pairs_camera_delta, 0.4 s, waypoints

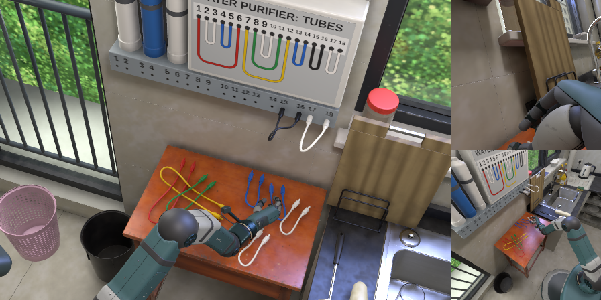R 143 162 1874, 16 -42 89, 95 -17 -25, 9, tips 15 30 124, 16 65 124, 6 43 74. Base. Camera 1649, 4 -63 -78

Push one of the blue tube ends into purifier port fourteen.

position x=+29 y=+6 z=+73 rotation rx=+3.2 ry=-12.4 rz=+13.9 grip=-4 thumb thumb_x=+0 thumb_y=-3 thumb_z=+1 index index_x=+0 index_y=+2 index_z=+1 middle middle_x=+0 middle_y=+1 middle_z=+0 | base forward=+0 left=+0 turn_left=+0.0
